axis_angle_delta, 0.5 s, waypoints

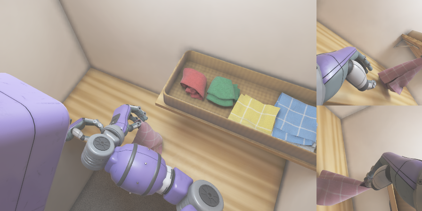R 439 23 1052, 48 -40 -78, 78 61 17, 0, tips 13 40 124, 21 49 125, 3 49 127, -13 47 121. L 385 201 885, 14 -97 -21, -99 -14 0, 28, tips 15 -25 124, 21 -68 125, 4 -68 125, -13 -69 122. Base. Camera 183 -213 1748, 42 26 -87, 44 -90 -5

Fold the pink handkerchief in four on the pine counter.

right position: 0.0 0.0 0.0; rotation: 0.91 0.37 -0.19 0.1; thumb: 0.4 1.9 -0.7; index: -0.1 -1.1 -0.5; middle: 0.1 -0.7 -0.4; ring: 0.0 0.0 0.0
left position: 0.0 0.0 0.0; rotation: -0.95 0.26 0.19 0.1; gripper: 2.8; thumb: 0.0 -0.1 0.0; index: 0.0 0.1 0.0; middle: 0.0 0.1 0.0; ring: 0.0 0.0 0.0
base: 0.0 0.0 0.0
